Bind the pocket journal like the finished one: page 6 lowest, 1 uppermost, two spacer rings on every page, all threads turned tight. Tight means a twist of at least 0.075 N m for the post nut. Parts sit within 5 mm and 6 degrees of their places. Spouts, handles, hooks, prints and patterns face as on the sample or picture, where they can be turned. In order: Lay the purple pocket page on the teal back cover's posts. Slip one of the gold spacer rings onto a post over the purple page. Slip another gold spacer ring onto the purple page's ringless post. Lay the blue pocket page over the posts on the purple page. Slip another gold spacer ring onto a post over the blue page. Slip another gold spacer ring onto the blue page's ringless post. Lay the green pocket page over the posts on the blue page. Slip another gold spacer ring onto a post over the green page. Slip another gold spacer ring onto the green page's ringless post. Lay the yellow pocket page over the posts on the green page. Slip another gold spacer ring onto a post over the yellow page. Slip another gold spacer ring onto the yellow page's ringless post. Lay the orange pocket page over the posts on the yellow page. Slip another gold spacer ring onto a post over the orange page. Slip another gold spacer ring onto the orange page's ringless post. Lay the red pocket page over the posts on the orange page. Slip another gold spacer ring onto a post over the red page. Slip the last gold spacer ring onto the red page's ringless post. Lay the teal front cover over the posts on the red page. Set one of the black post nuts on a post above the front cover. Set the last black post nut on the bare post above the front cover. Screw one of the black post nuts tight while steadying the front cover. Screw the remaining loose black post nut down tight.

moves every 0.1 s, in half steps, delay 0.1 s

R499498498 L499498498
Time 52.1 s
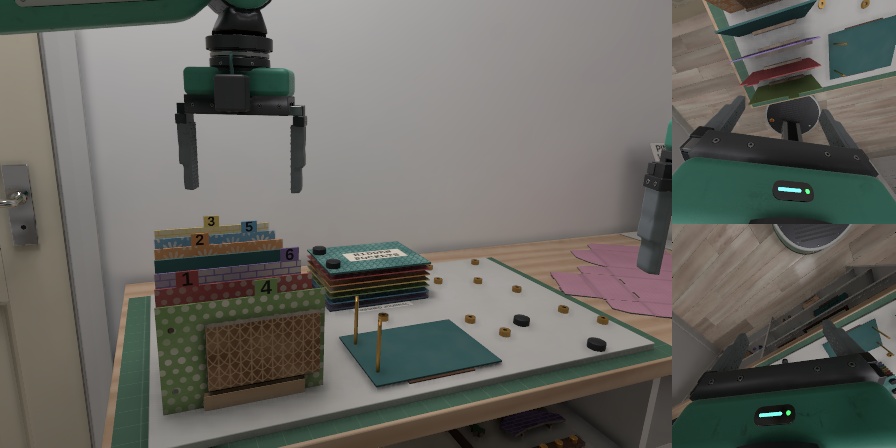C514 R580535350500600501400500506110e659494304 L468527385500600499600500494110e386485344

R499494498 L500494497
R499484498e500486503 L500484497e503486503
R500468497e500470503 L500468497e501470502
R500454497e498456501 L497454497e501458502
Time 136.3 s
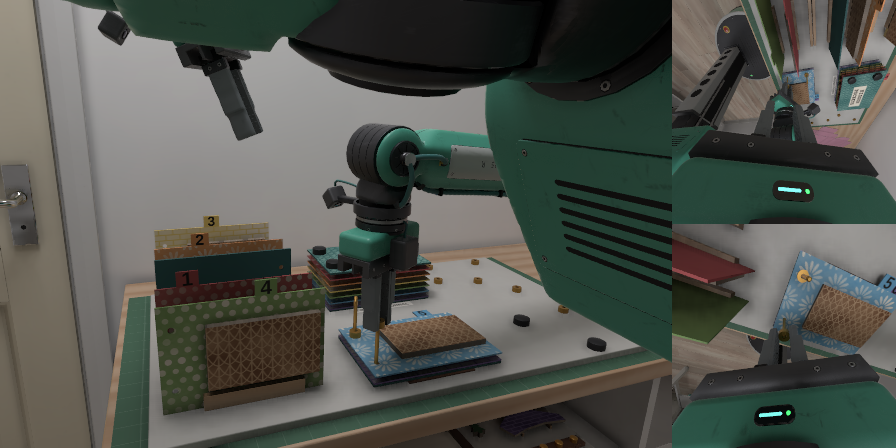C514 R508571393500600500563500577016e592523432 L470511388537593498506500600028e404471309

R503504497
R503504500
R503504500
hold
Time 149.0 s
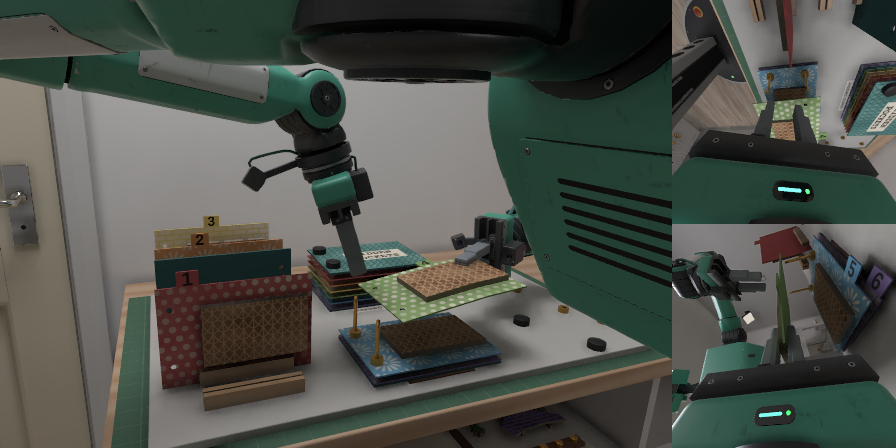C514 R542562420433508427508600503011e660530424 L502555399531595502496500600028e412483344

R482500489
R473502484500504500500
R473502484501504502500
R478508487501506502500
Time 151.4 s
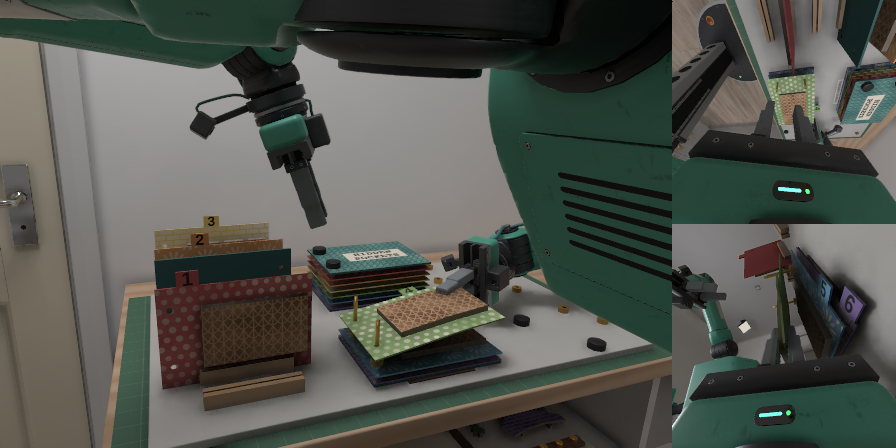C514 R535573417430513430514599505011e655534423 L487534393534594501501499600028e406475324

R499508498502500496500 L441418477497504497500
R500506497502500496527 L444420477497504497500
L450428479500506497500
L459440483500506497500
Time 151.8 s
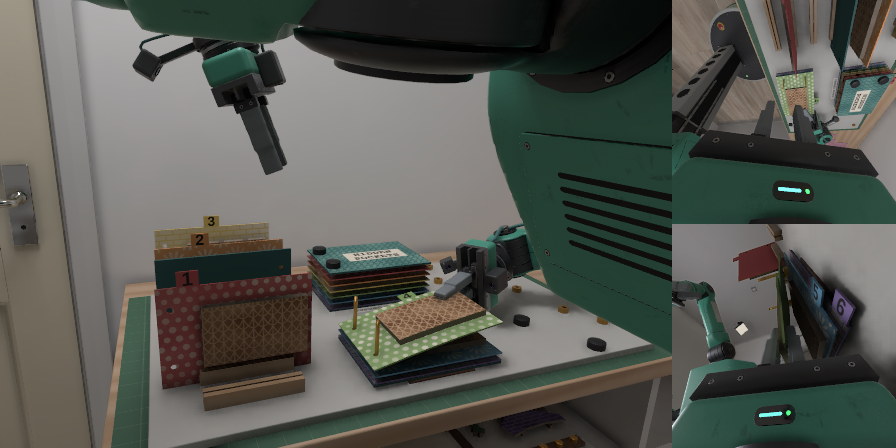C514 R534574417430516430516598506031e655534423 L475518389536593499504499600028e404472312

L471458488499504498500
L483474493
L495486497500502500500
hold
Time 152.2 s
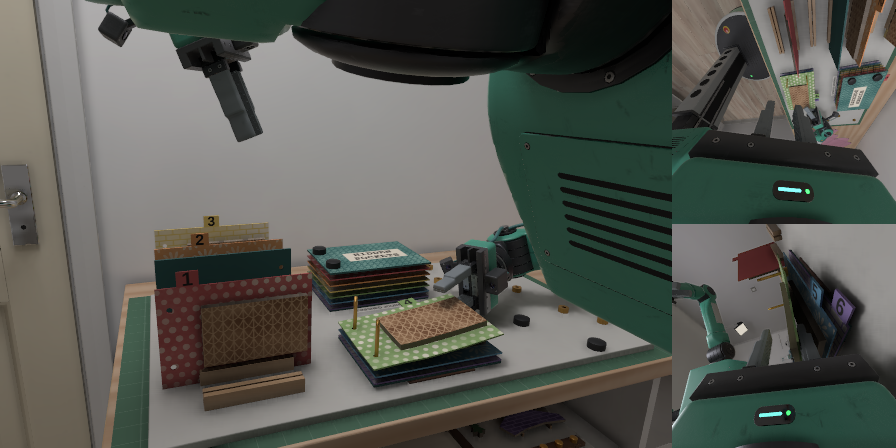C514 R534574417430516430516598506038e655534423 L470512388537593498506500600028e404472309

hold
hold
R513496509
R524492522
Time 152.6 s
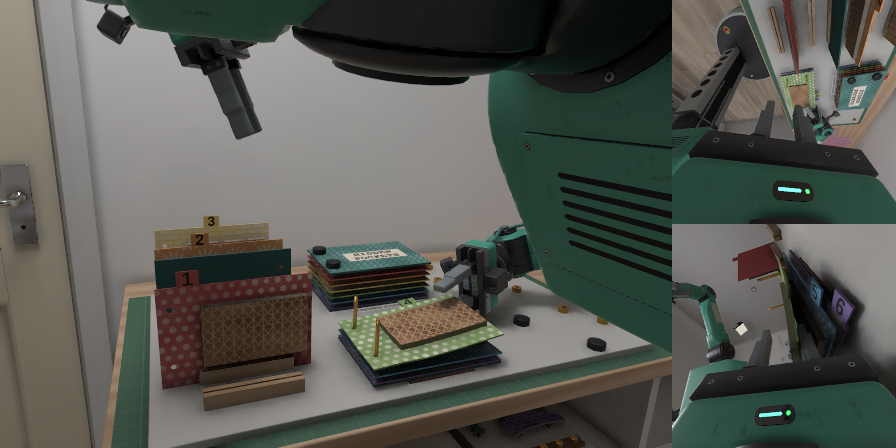C514 R535574417430516430516598506038e655534423 L470511388537593498506500600028e404472309

R534488534
R540486537
R544486541
R541488538501498502500
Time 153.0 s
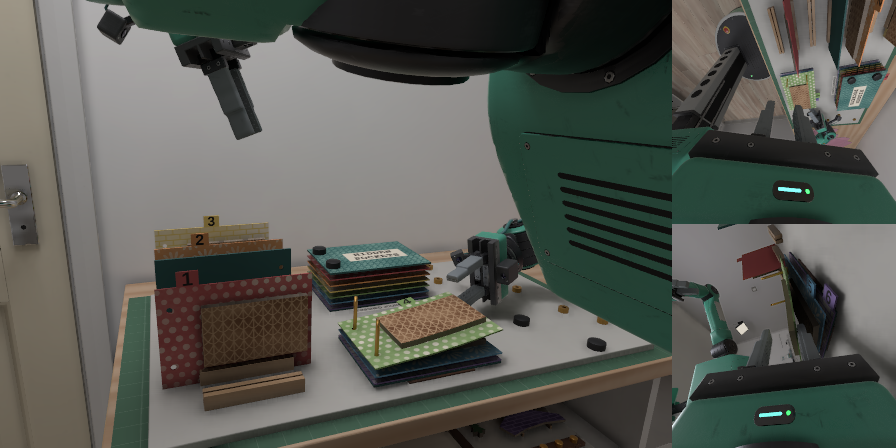C514 R542572424430516430516598506038e658532423 L470511388537593498506500600028e404472309

R532490531506494500500
R524494524511490501500
R518496524520484499500
R514500525527480498491
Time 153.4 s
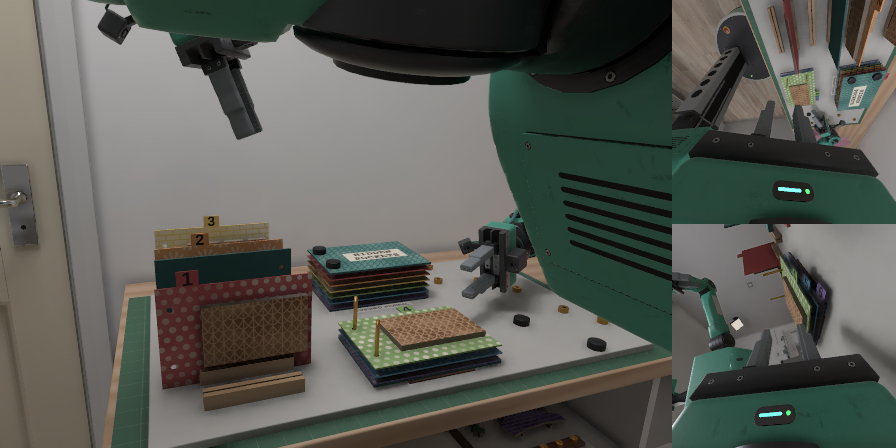C514 R548571430433519428516598512038e660529424 L470511388537593498506500600028e404472309

R511500528531476499500
R509502526531476499500
R507500526531476499500
R505502527531476499500
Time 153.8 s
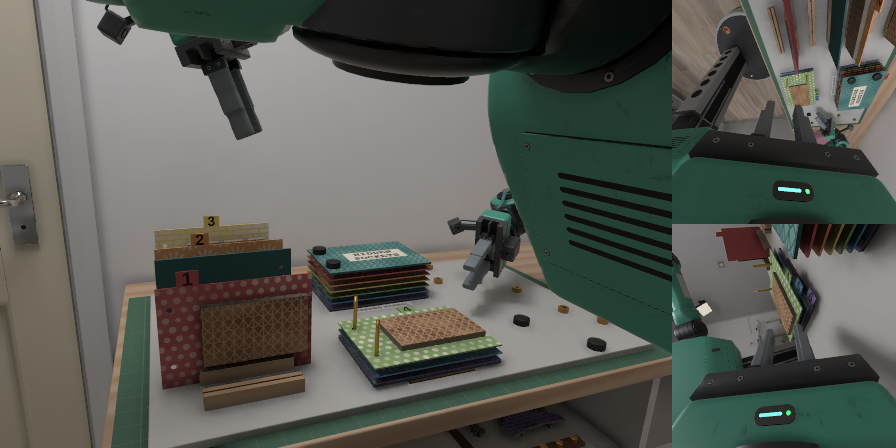C514 R550571437448538424512592538029e654523430 L470511388537593498506500600028e404472309

R504502529531476499500
R504502529530476498500
R502502530530476498500
R499502530531476499500
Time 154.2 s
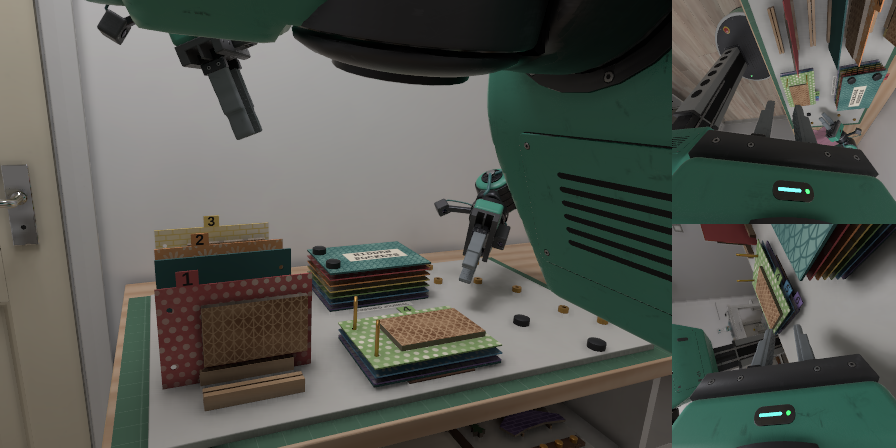C514 R551572444461555426505581558029e648518435 L470511388537593498506500600028e404472309

R499502530531476499500
R499502530531476499500e469470522
R498502531531476499500 Le500494500
R499502533533476498500
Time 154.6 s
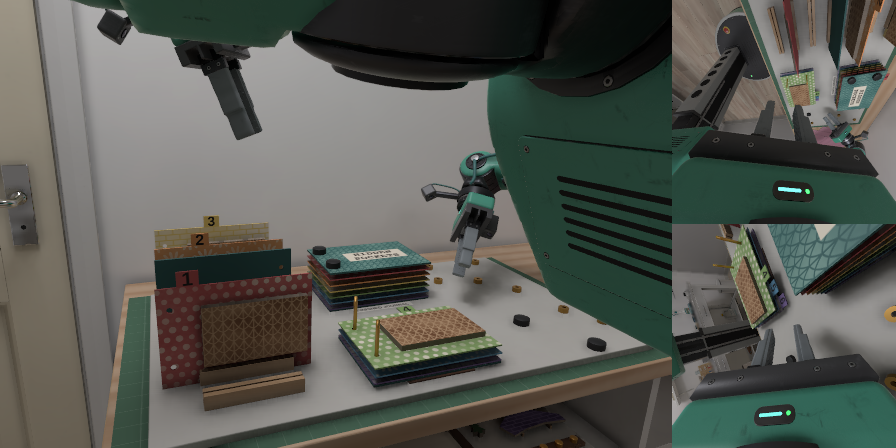C514 R550573451474571435493566575029e642512439 L470511388537593498506500600028e404472308

R498500531531476499500
R498502531530476498500
R498502534530478498500
R495502534531476499500
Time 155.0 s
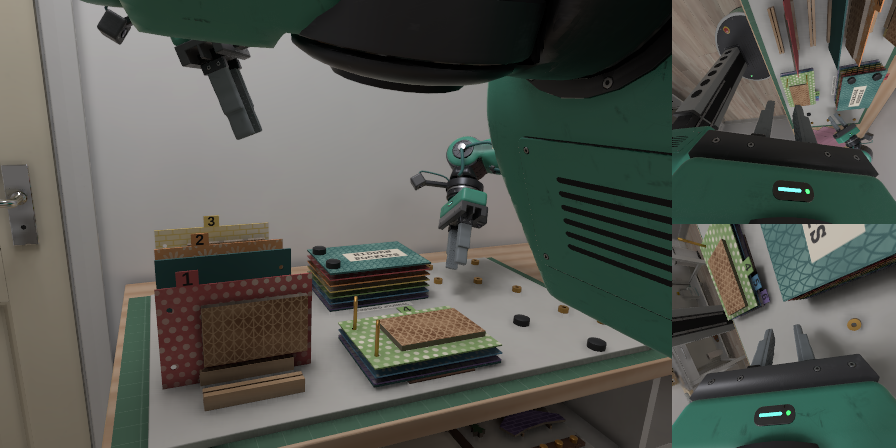C514 R549573457484583446482551584029e638508441 L470511388537593498506500600028e404471308

R496502535531476499500
R498504534531476499500
R498504534531476499500
R495504534531476499500
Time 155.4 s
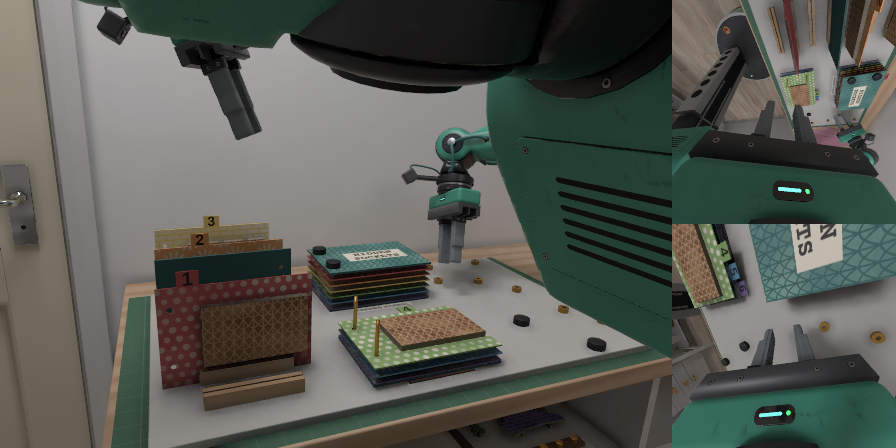C514 R548574465494594466465530589029e633503443 L470511388537593498506500600028e404471308

R495506534531476499500
R495506534531476499500
R495510534531476499500
R495512531528478499500
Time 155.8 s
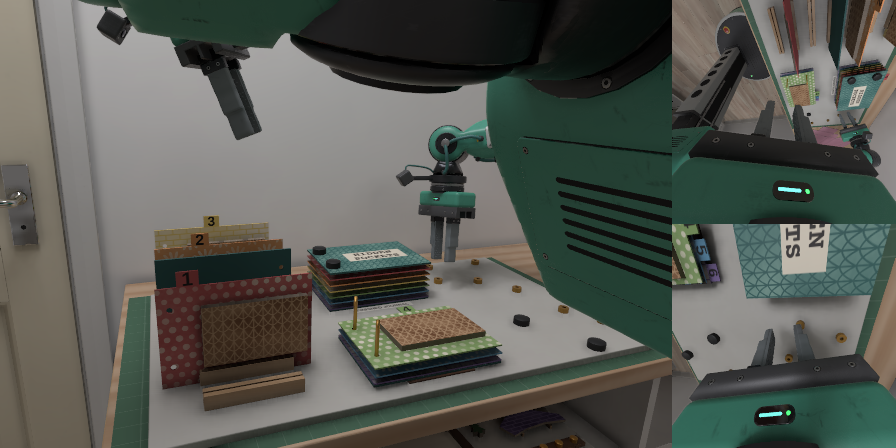C514 R547576473499599487450511586029e631500443 L470511388537593498506500600028e404471308

R497518524524482500500
R499522517517488501500
R502526509508494501500
R503524503
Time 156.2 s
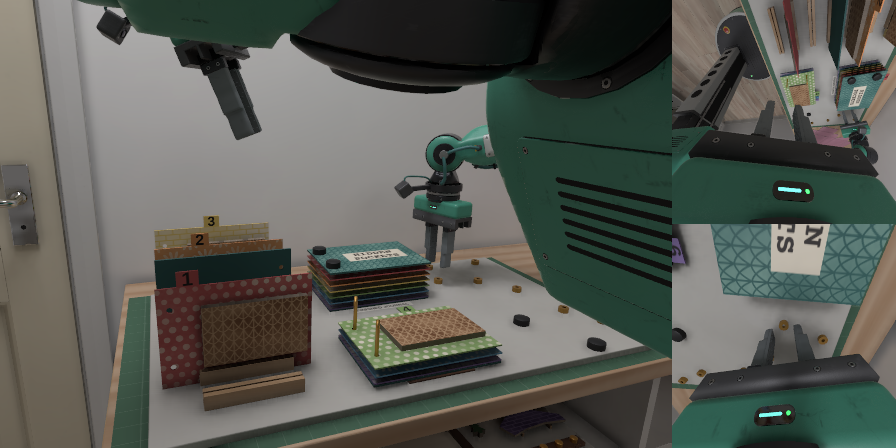C514 R546580477500600500442500581029e630501443 L470511388537593498506500600028e404471308

R503516497
hold
hold
hold
hold
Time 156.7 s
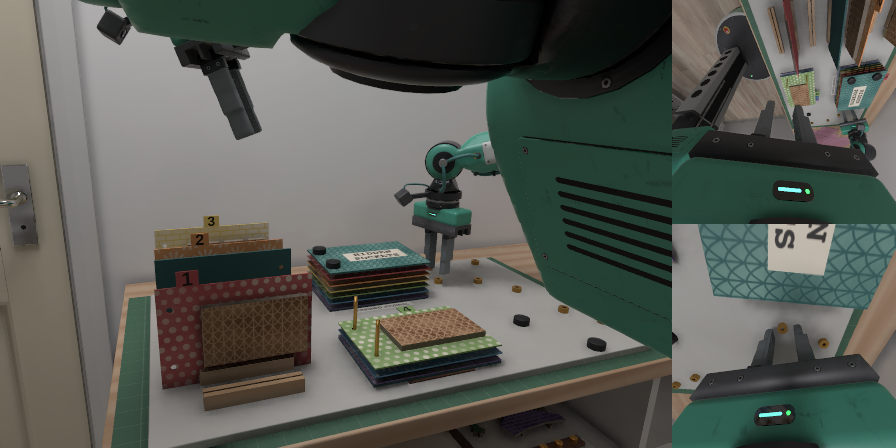C514 R546583477500600500442500581029e630502443 L470511388537593498506500600028e404471308

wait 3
R504510499
R506522498
R506530498
R506526500
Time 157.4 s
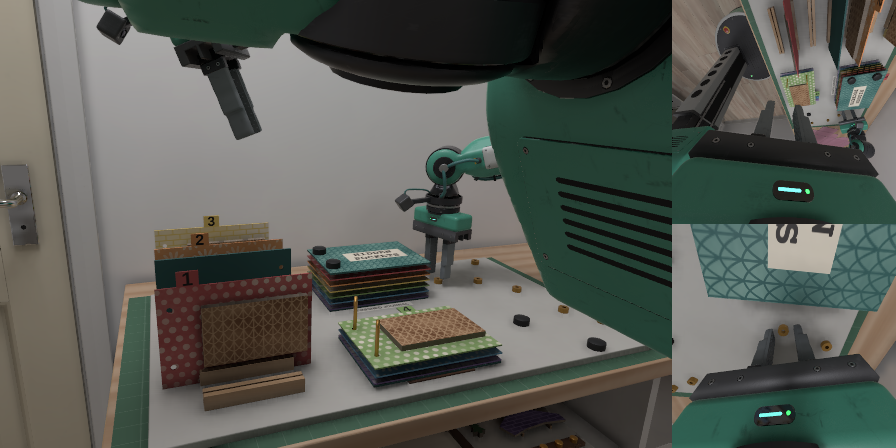C514 R546586477500600499442500581029e630503443 L470511388537593498506500600028e404471308

R504518499502502499500
R503508497
hold
hold
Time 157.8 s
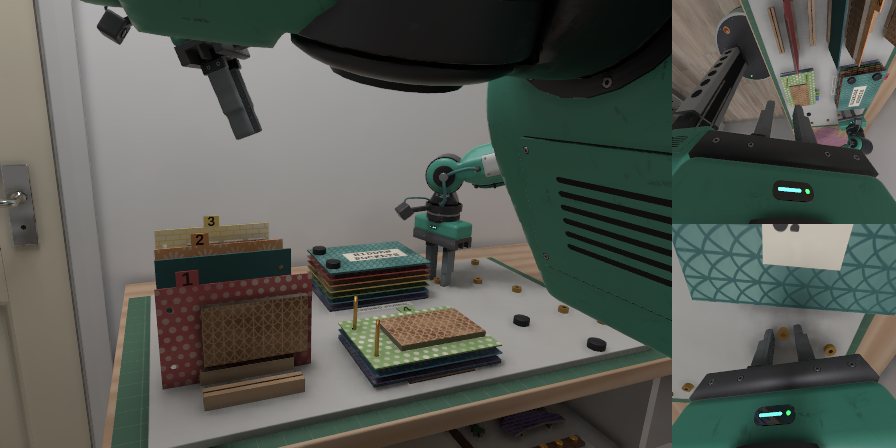C514 R547589477500600500442500582029e629505443 L470511388537593498506500600028e404471308

R503502497498500501483
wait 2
L503498497
R502498496
R503486495
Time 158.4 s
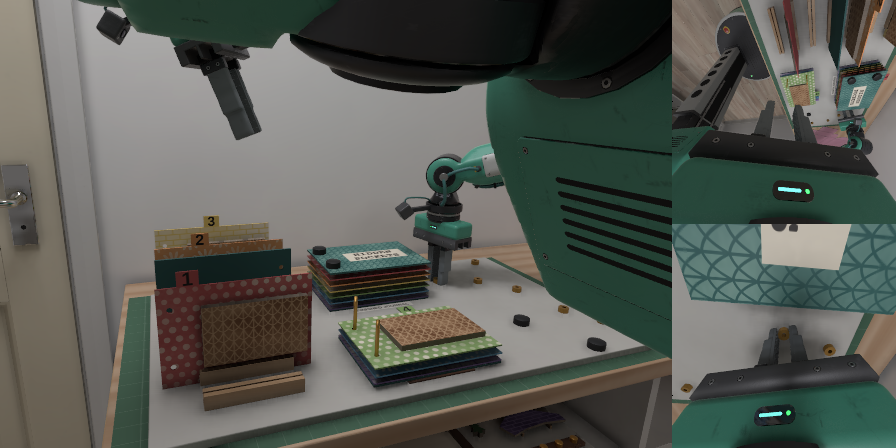C514 R547589477500600500442500582016e629505443 L470511388537593498506500600028e404471308

R502466496
R499444493500510500500
R494432484500520500500
R485432471500530500500
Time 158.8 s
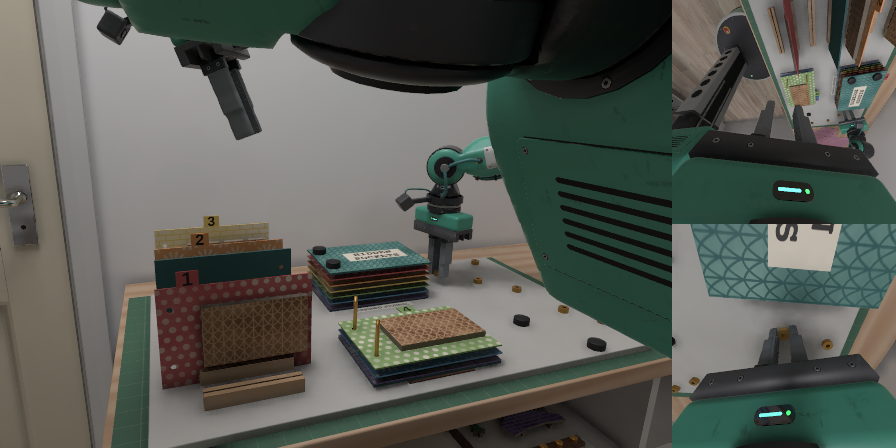C514 R546581476500600500446500584016e631501443 L470511388537593498506500600028e404471308

R478438459499534498500
R469446445499536498500
R460452432500538500500
R453462421500538500500
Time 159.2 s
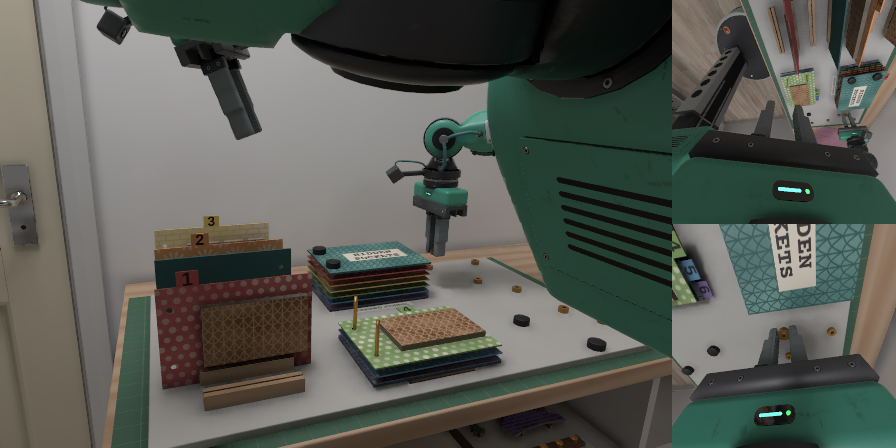C514 R541569467500600500468500595016e629496444 L470511388537593498506500600028e404471308

R448466413500538500500
R447470408499538498500e447490503
R447470408499538498500
R447472408500538500500
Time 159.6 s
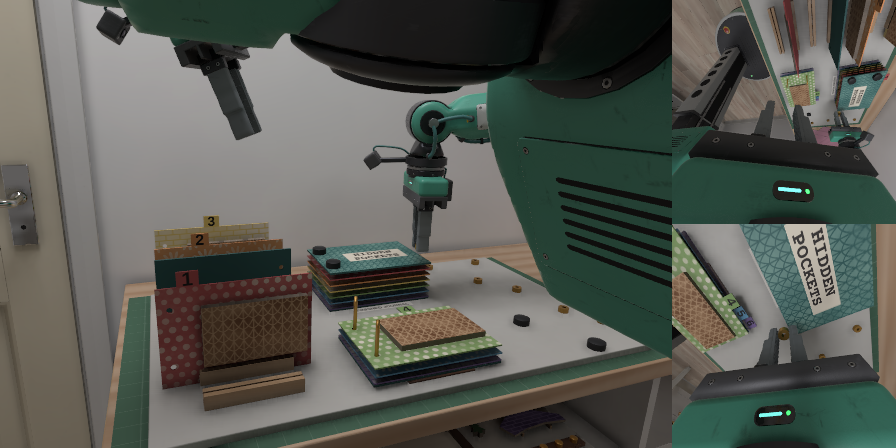C514 R529563449500600500496500600016e620494445 L470511388537593498506500600028e404471308

R446474407500538500500
R445478405500538500500
R446482407500538500500
R450490414500538500500
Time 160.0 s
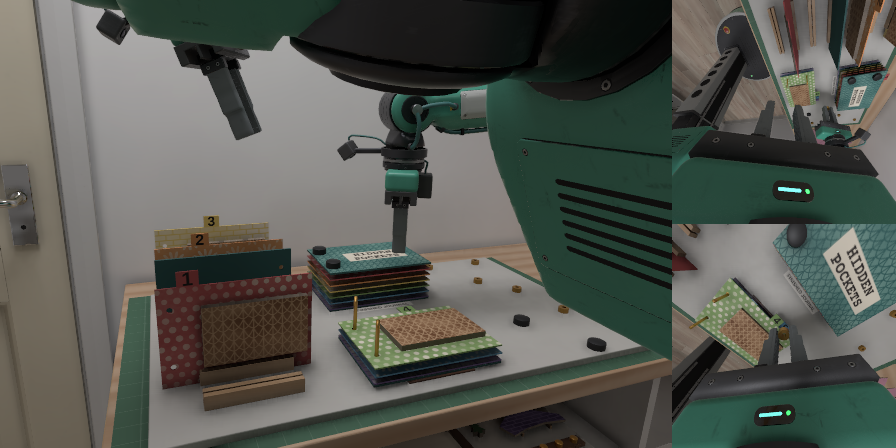C514 R517558430500600500523500597016e607494444 L470511388537593498506500600028e404471308

R453496421500538500500
R461506430500538500500
R469514442500538500500
R478526456498536501500
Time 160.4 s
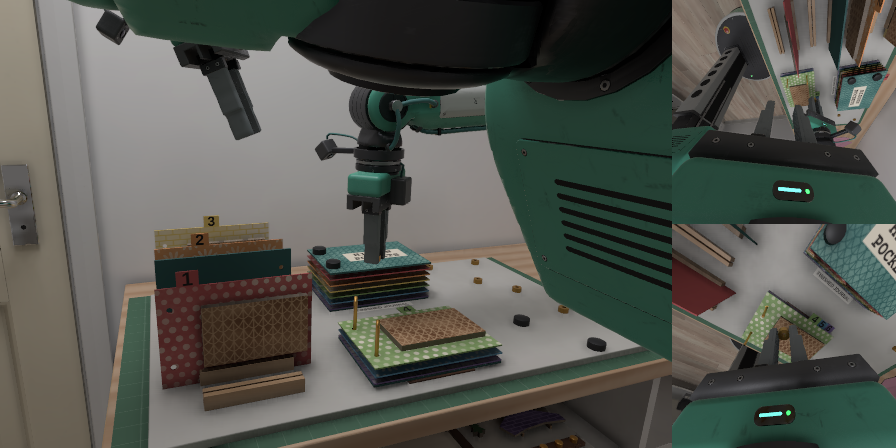C514 R507558414500600501548499588016e595497441 L470511388537593498506500600028e404471308

R484532469498530501500
R493534482500520500500
R499526493
R502516496
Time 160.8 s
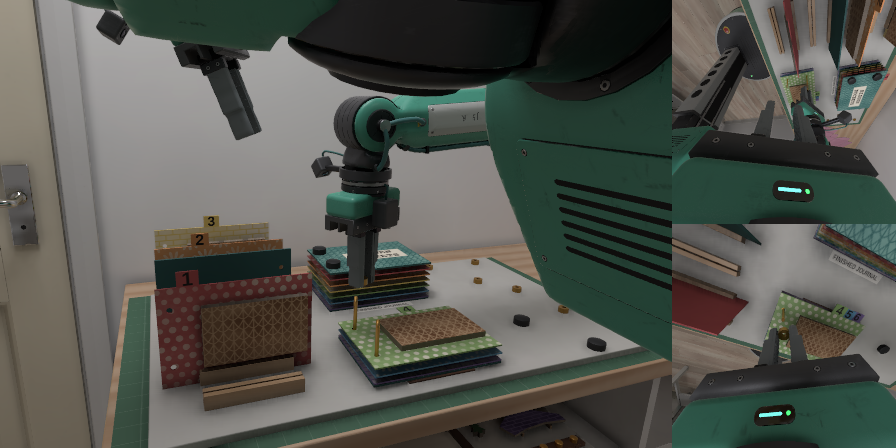C514 R504564409500600500563500578016e592501440 L470511388537593498506500600028e404471309

hold
hold
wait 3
R504496502
hold
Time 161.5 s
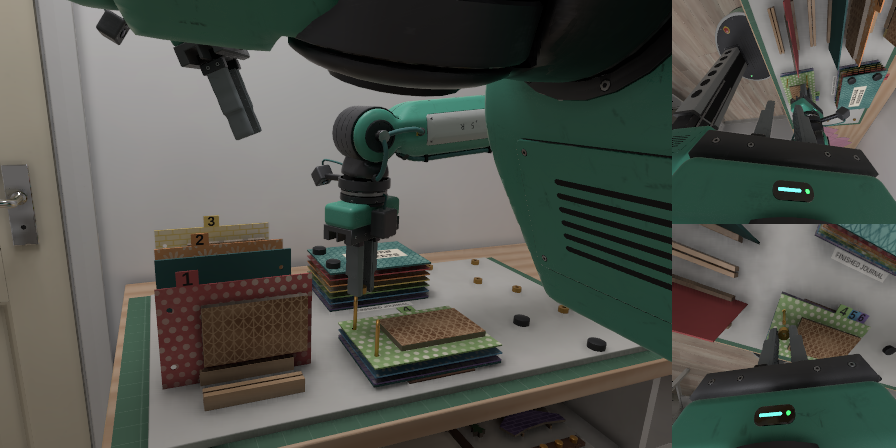C514 R504566409500600500563500577016e591502439 L470511388537593498506500600028e404471308

R504498499500502500500
hold
hold
hold
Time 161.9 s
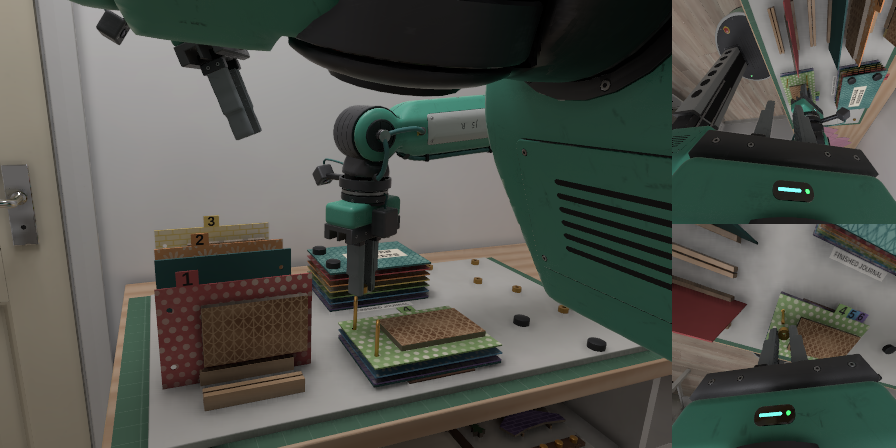C514 R504566409500600500564500577016e592502439 L470511388537593498506500600028e404471308

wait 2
R501498502
R500500503
R497502503
R495504504
R495504504
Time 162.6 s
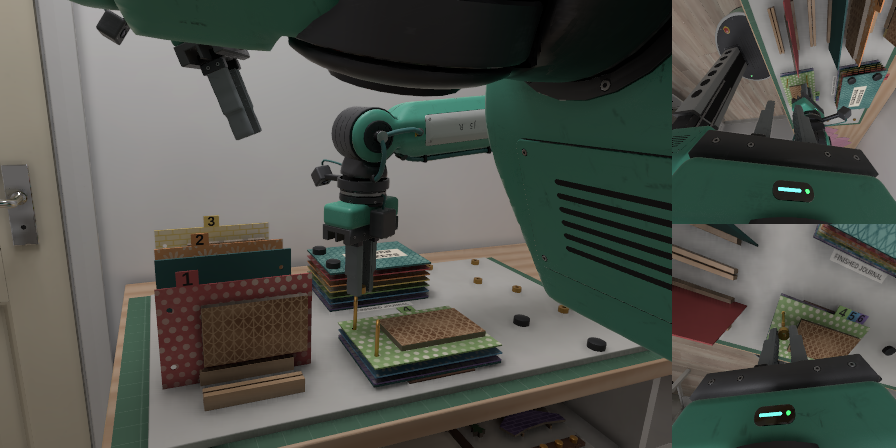C514 R503567410500600500564500577016e591502439 L470511388537593498506500600028e404471308

R495506504
R498508501
R501508502
R503508500
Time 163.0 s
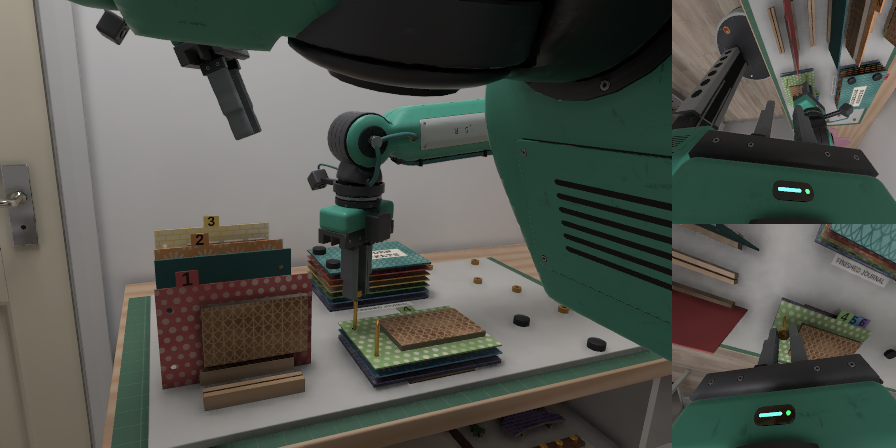C514 R502568411500600500564500577016e590503439 L470511388537593498506500600028e404471308

R503510500
R502510499
R503510497
R503508497
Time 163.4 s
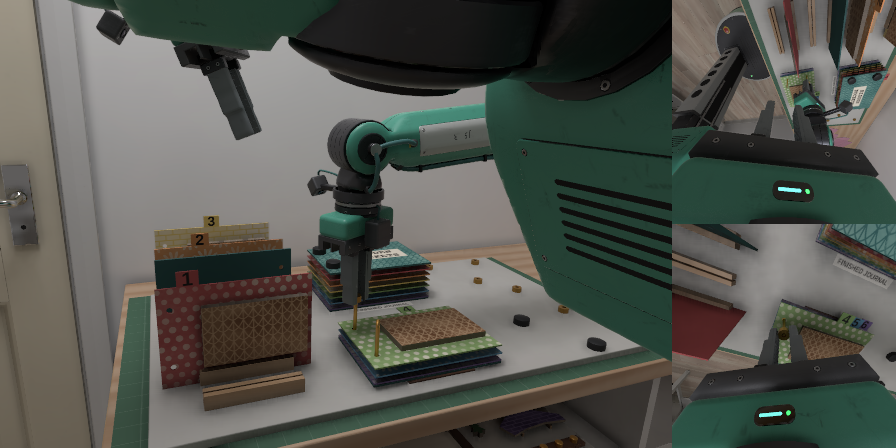C514 R502571411500600500564500577016e590504438 L470511388537593498506500600028e404471308

R504508499
R503506500
hold
R502498499
